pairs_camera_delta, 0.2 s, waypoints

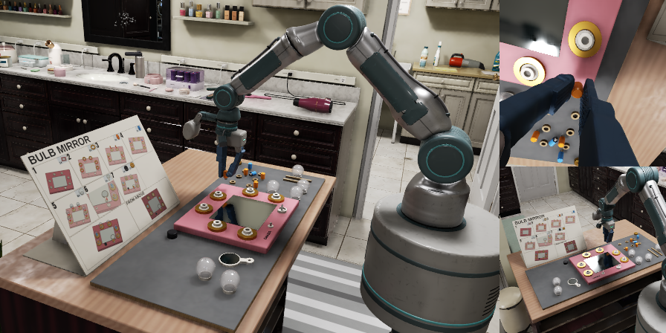R -83 21 1345, -9 92 38, -92 -22 33, 13. Base. Camera 609, 6 -93 -37

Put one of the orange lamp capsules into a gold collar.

position x=-12 y=+18 z=-34 rotation rx=-0.6 ry=+8.1 rz=+3.9 grip=-5 | base forward=+0 left=+0 turn_left=+0.0
